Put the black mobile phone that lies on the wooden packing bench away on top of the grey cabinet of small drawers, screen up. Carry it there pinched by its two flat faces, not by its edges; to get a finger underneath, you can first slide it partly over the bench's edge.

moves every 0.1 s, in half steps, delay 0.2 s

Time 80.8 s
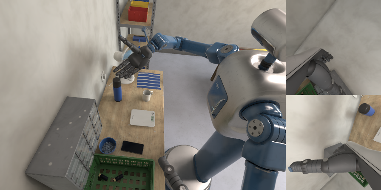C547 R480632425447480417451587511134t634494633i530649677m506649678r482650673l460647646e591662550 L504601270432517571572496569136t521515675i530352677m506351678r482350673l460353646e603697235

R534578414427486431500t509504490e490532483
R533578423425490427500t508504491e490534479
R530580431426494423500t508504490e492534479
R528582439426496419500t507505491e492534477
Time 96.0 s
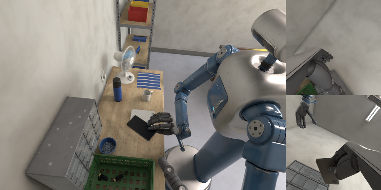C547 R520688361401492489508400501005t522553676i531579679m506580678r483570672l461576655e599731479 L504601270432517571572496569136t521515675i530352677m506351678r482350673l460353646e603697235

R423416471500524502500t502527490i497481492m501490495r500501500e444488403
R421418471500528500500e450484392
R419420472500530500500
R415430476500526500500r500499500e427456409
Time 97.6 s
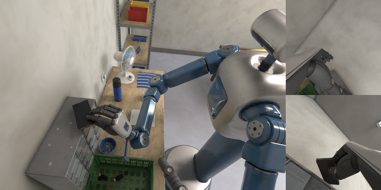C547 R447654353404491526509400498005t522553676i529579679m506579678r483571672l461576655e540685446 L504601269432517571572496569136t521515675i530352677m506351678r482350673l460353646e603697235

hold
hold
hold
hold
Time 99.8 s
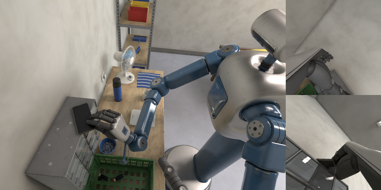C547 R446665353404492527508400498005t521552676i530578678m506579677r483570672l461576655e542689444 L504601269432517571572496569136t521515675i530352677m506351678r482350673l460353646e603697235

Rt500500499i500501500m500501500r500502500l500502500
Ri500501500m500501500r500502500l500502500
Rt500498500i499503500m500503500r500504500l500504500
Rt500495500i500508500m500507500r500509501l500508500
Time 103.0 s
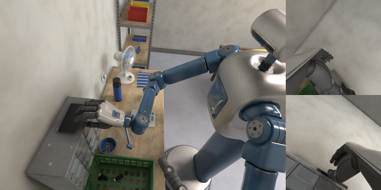C547 R438654348406534504466406501025t521543676i530590678m506589678r483590672l461593655e539683453 L504601269432517571572496569136t521515675i530352677m506351678r482350673l460353646e603697235

R524490500
hold
R500498502
hold
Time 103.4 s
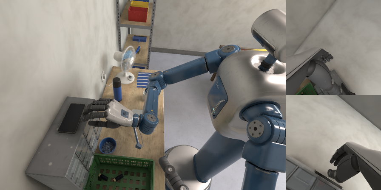C547 R447652347406534504466406501025t521543676i530590678m506589678r483590672l461593655e539684454 L504601270432517571572496569136t521515675i530352677m506351678r482350673l460353646e603697235

hold
hold
R506494503
hold
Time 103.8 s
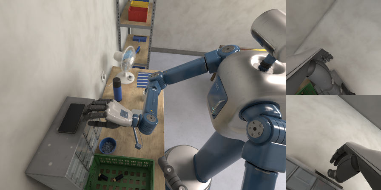C547 R446652347406534504466406501025t521543676i530590678m506589678r483590672l461593655e539684453 L504601270432517571572496569136t521515675i530352677m506351678r482350673l460353646e603697235

R502496504
hold
hold
R528484501t500496500i500504500m500504500r500505500l500504500
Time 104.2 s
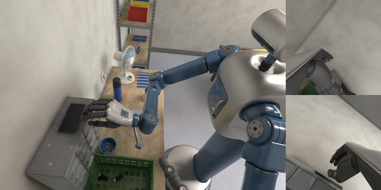C547 R446651348406534504466406501025t521543676i530590678m506589678r483590672l461593655e539684453 L504601270432517571572496569136t521515675i530352677m506351678r482350673l460353646e603697235

R554470499500500502500t500493500i500507500m500508500r500508500l500508500e499500494
R572458495498500504500t500490500i500510500m500511500r500510500l500511500e499498492
R570458495t500489500i500511500m500511500r500511500l500511500e497496490
R562464496500500504500t500489500i500511500m500511500r500511500l500511500
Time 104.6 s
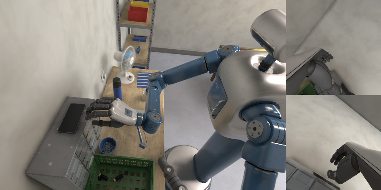C547 R453648347406533504467406501036t521538676i530595678m506595678r483596672l461599655e539684454 L503601270432517572572496569136t521515675i530352677m506351678r482350673l460353646e603697235

R548474497t500489500i500511500m500510500r500511500l500510500
R526484500t500489500i500511500m500511500r500510500l500510500
R510494503t500490500i500509500m500509500r500509500l500508500
Rl500506500
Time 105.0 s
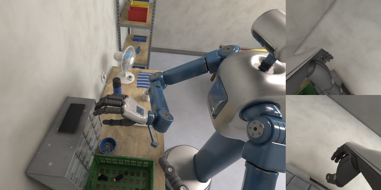C547 R464641346405531504469405501063t521525676i530609678m506609678r483610672l461613655e539684453 L504601270432517571572496569136t521515675i530352677m506351678r482350673l460353646e603697235

hold
hold
R504496502
hold
hold
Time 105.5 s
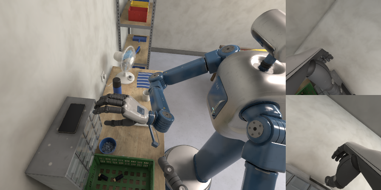C547 R464642346405531504469405501079t521517676i530616678m506616678r483617672l461620655e539684452 L504601270432517571572496569136t521515675i530352677m506351678r482350673l460353646e603697235

hold
hold
hold
hold
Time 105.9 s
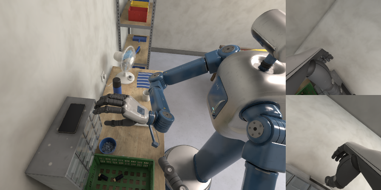C547 R464641346405531504469405501079t521517676i530616678m506616678r483617672l461620655e539684452 L504601269432517571572496569136t521515675i530352677m506351678r482350673l460353646e603697235

hold
hold
hold
hold
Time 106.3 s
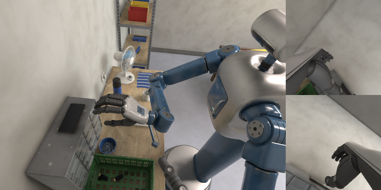C547 R464641346405531504469405501079t521517676i530616678m506616678r483617672l461620655e539684452 L504601270432517571572496569136t521515675i530352677m506351678r482350673l460353646e603697235

done
